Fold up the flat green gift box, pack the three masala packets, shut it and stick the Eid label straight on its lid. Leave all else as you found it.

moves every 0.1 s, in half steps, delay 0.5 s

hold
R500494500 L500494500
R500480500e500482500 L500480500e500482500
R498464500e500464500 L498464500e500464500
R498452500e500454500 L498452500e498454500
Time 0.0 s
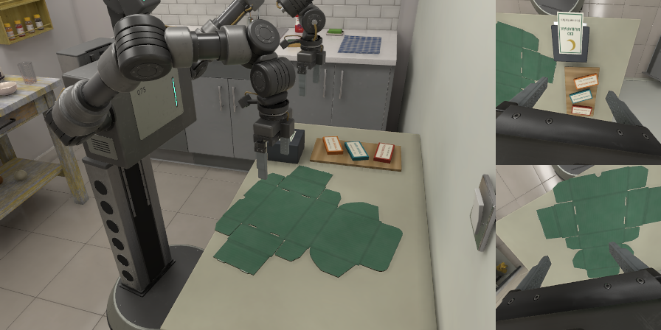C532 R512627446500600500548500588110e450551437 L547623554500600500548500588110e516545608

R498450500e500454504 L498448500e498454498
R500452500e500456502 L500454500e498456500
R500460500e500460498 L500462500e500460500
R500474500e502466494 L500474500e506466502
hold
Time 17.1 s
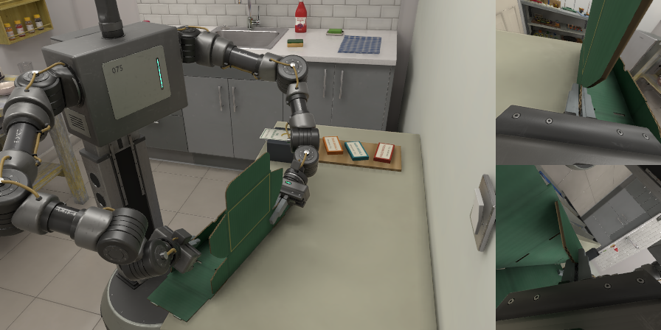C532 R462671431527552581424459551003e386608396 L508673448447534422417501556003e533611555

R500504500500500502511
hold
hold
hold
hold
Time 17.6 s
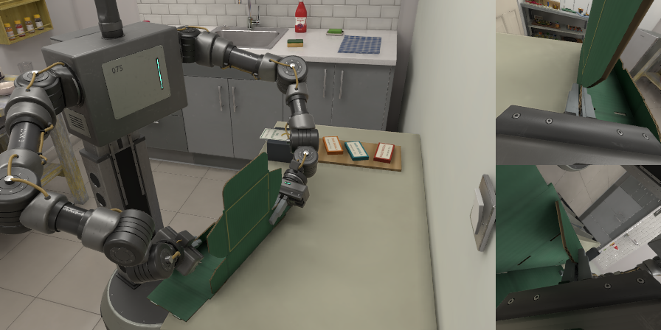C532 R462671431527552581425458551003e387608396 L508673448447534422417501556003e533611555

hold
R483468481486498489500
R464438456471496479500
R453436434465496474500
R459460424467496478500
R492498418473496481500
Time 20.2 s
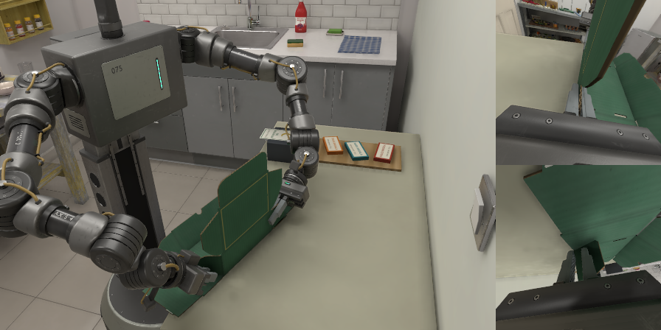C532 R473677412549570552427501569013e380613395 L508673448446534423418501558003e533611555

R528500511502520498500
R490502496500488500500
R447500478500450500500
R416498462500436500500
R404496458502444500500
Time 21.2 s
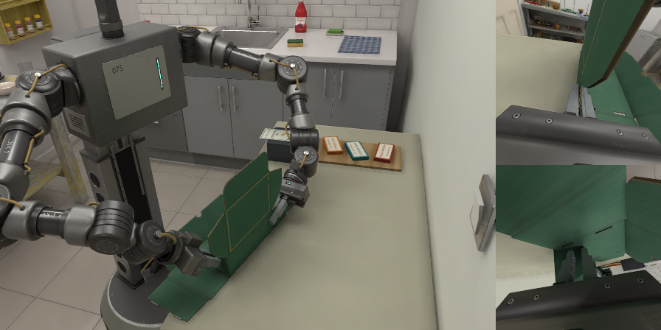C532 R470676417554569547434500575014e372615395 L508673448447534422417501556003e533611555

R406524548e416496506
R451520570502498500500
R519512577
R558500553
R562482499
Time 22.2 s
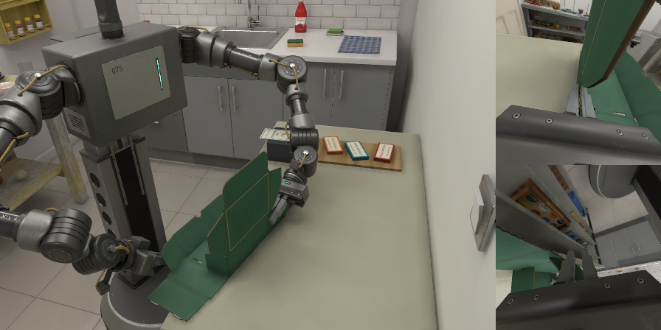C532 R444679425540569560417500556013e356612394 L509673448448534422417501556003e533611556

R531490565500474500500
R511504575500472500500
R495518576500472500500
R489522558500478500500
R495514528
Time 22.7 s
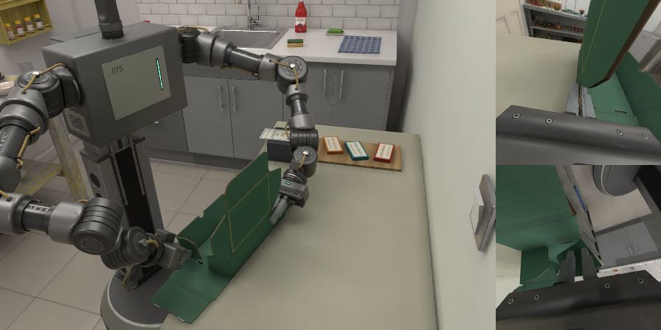C532 R459672425534570564412500547014e375609394 L508673448447534422417501556003e533612556

R504498492484488489500e502480498
R518478457455474468500e500446490
R525462437436462455500
R525460439428456455500
R518468451424452463500e506434494
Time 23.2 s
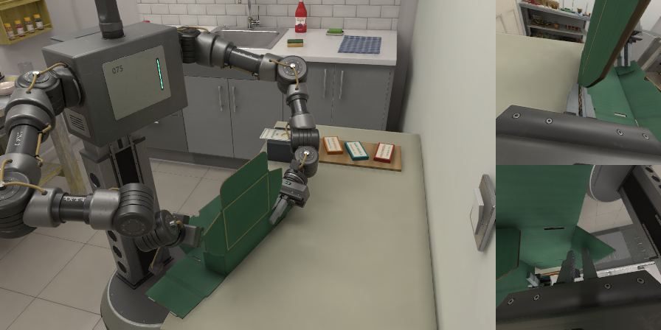C532 R459675441520570569404500528014e384611396 L508673448447534423418501557003e533611555

R510476462421450474500
R503480472419450480500
R501482480419448484500
R501482482416450488500
R501482484418452488500e561446523
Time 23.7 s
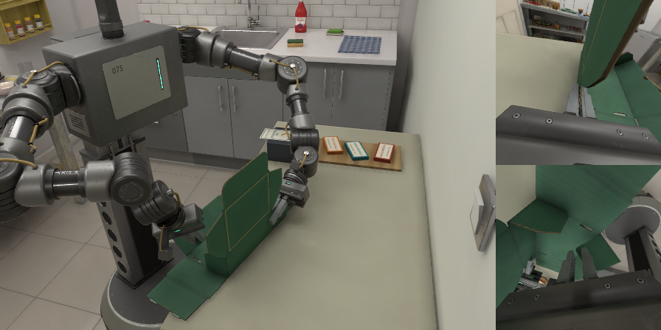C532 R464667428530590532409537482014e384596394 L508673448447534422417501556003e533611555

R503482488434460491500e551442522
R502490494468480495500e531468515
R500498498e508492504
Re502500500
hold
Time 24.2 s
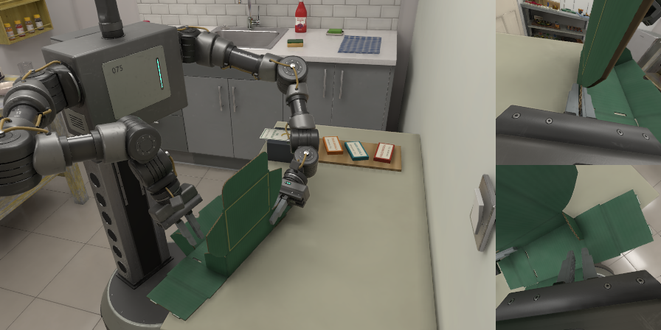C532 R465662422541588478437510423014e395583397 L508673448447534422417501556003e533611555

hold
R496534504498502498536
R494568504
R494582502498500498500
R498574498
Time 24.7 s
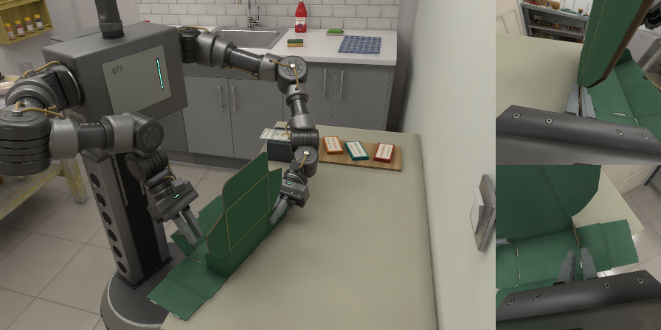C532 R465661421546584469444500417014e398579399 L508673448447534422417501556003e533611555

R512546493502500502500
R527520485506500506500
R537502480506500508500
R539500476
R543502474502500502500
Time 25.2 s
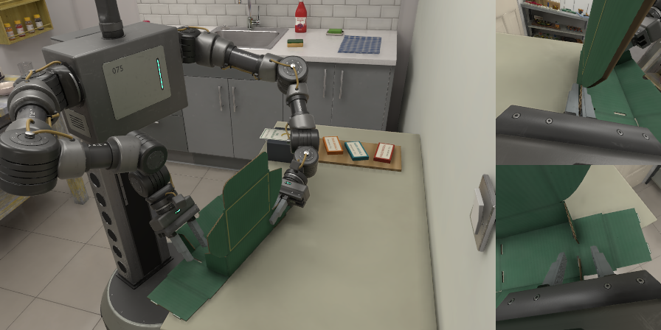C532 R464676421547583468444500417050e399592398 L508673448447534422417501556003e533611556

R539508476
R527514485
R512518495
R502516498
hold
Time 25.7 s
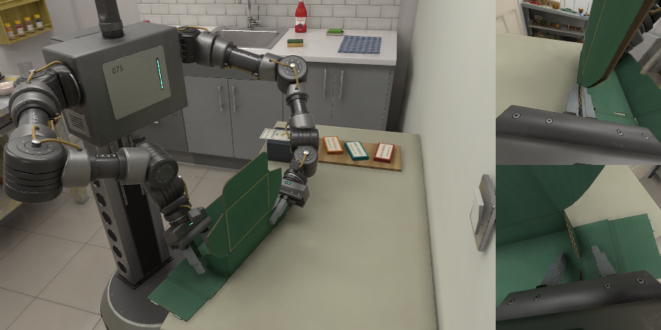C532 R473679416542586471444500417050e401594399 L508673448448534422417501556003e533611555

hold
hold
R498510500496500496460
R498510500496500496460e500502500
R498510500496500496460
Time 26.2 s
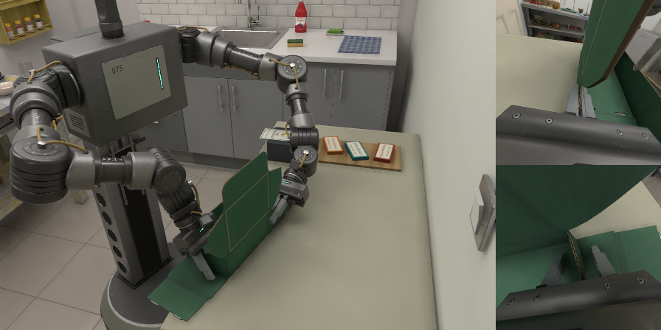C532 R477680414541587472444500417050e402595400 L508672448448534422417502556003e533611555

R500510500496500496463
hold
R498510500
hold
hold
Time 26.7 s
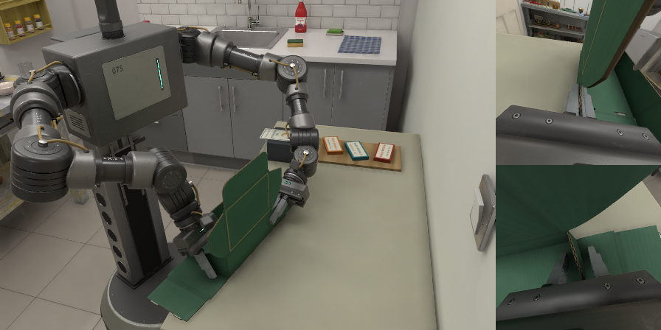C532 R477680414541587472444500417023e403594400 L508673448448534422417501556003e533611555

hold
hold
L500502498500500500511
hold
hold
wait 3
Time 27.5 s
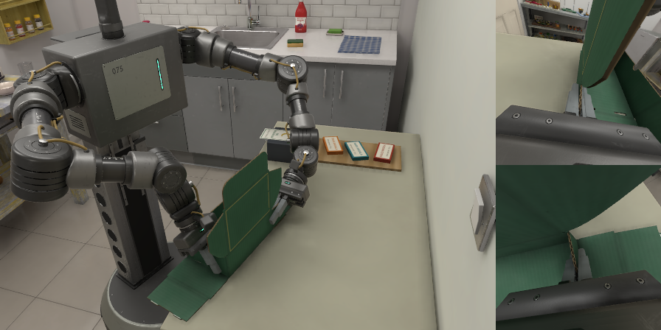C532 R477680414541587472444500417002e403594400 L508673448448534422417501556003e533611555

L524494535502500500500
L549490572504500498500
L562490591504500498500
L558492585504500500500
L553498562506500500500
L549508532506500498500
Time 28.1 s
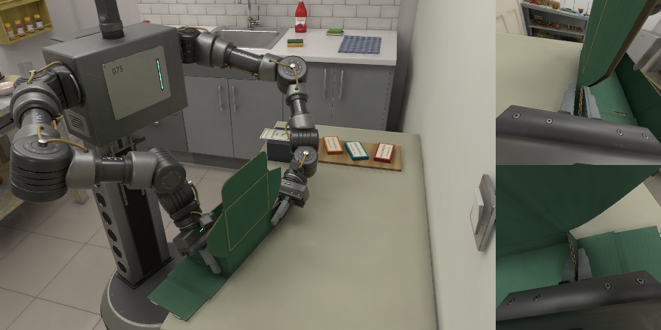C532 R477680414541587472444501417002e403594400 L510672450448535422417501556014e534611558

L543520488
L534526453504500498500
L505522444
L474512451
L460508458
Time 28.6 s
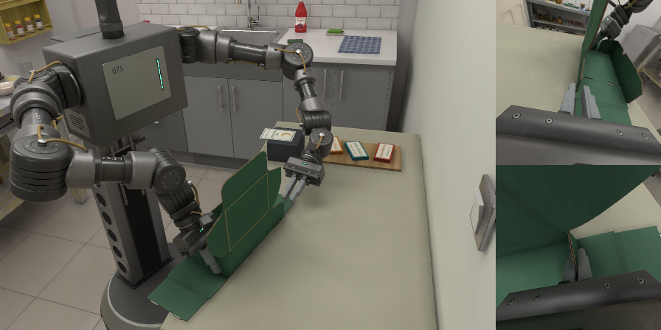C532 R477680414542587472444501417002e402594400 L525671469449539424417500556014e539605573

L457506466
L456506498
L453504530
L446500536500496500500e513480533
L439500521500494500500
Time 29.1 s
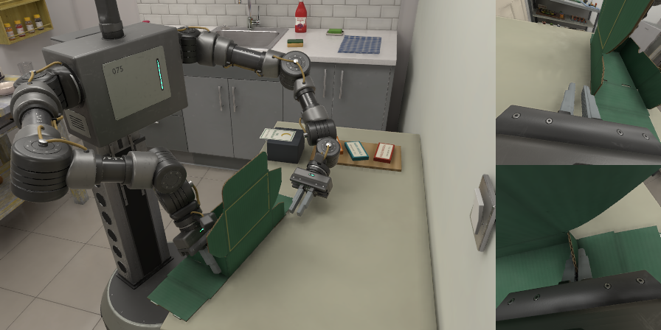C532 R477680414542587472444501417002e403594400 L524676457449540424417500556014e535610561

L434500497500492500500
L435502477500490500500
L446500458500484500500
L460502444500478500500
L477500433500474500500
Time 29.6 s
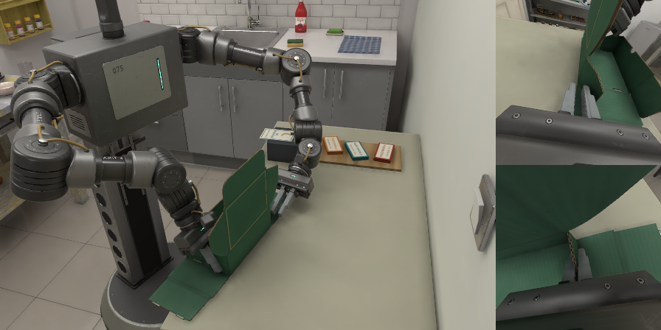C532 R477680415542586473445501416002e402594400 L510676461451540423415500553013e537607565

L493500430500474500500
L504500452500482500500
L507502486500496500500
L507500530500514500500
L509500570500528500500e520474543
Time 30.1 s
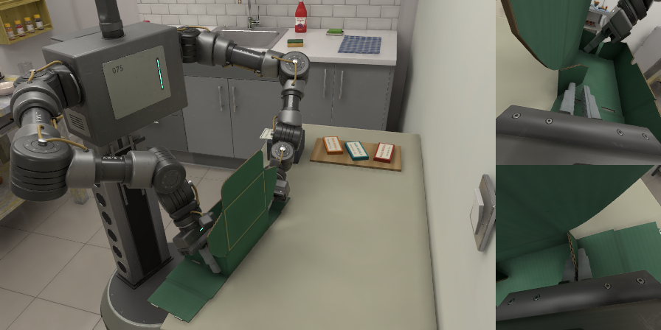C532 R477680414541587472443500418002e403594400 L498676450465541416408500538013e534611559

L518498599500528500500e527472571
R502510500496500496500 L521496611500522500500e526486593
L517496613500516502500e521488601
L509498611500512502500e514490595
L485500605500508500500e508498598
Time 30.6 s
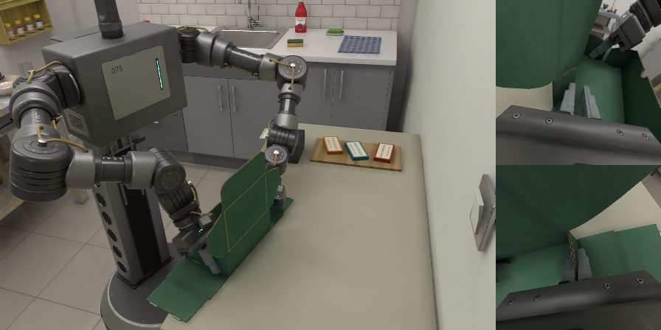C532 R476680414541587472443500418002e403594400 L498676452463541417409500541014e535610559

L458504596e500510588
L433504575
L424500547
L440502503
L464504464
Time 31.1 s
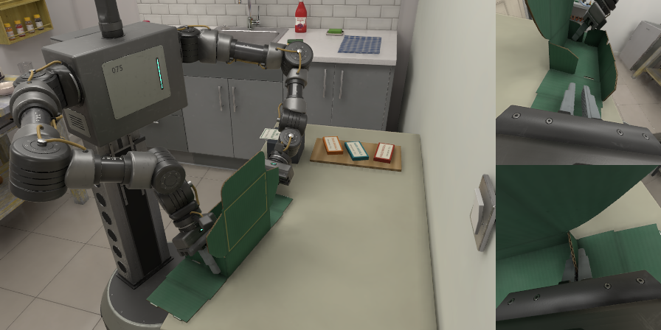C532 R477680414541587472444500417002e403594400 L500675481453541422415500552014e540607585

L476506445
L484504445
L516502457e500496460
L548502466500502500500
L556500460500504500500
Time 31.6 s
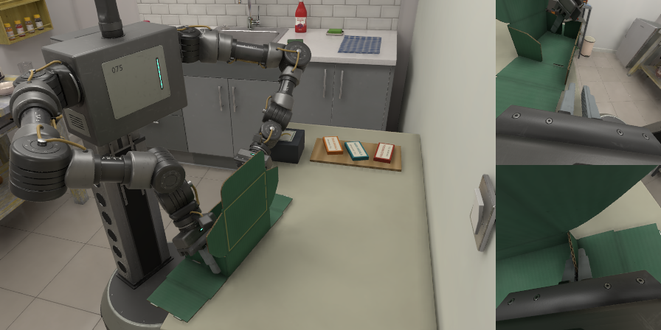C532 R477680414541587472444500417002e403594400 L484676488452541422415500552014e539611590

L544500448500508500500
L525500437500510500500
L505500432500512500500
L483502437500516500500
L464502444500518500500
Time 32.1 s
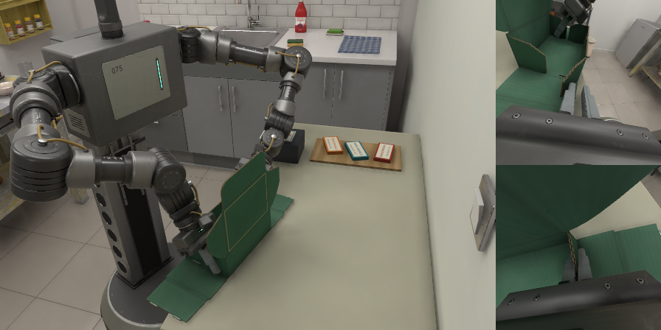C532 R477680414541587472443500418002e403594400 L490676476450541423416500554013e539611579

L448502456500516500500
L441500469500512500500
L459500486
L488500497
L529500513500496500500
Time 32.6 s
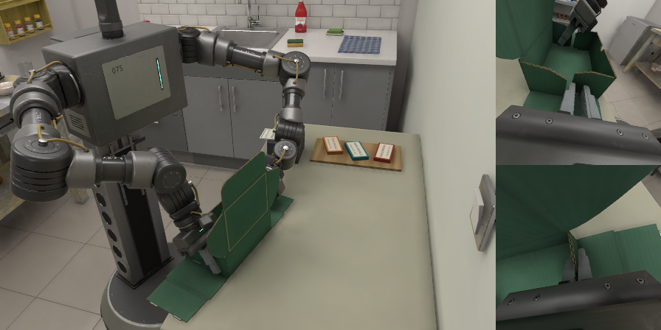C532 R477680414541587472443500418002e403594400 L489676460440540431424500565014e535612562

L559500529502492500500e516484539
L566496541504490498500e520476549
L562492549504488496500e521470559
L556490555506488494500
L546488554508490494500
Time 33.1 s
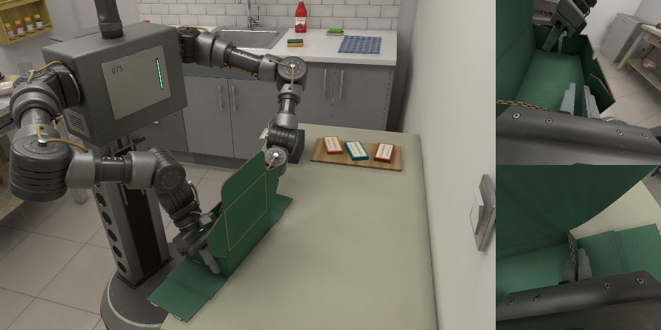C532 R477680414541587472444500417002e403594400 L483676457437540433427500569013e534612557

L528492535
hold
R500512500
hold
hold
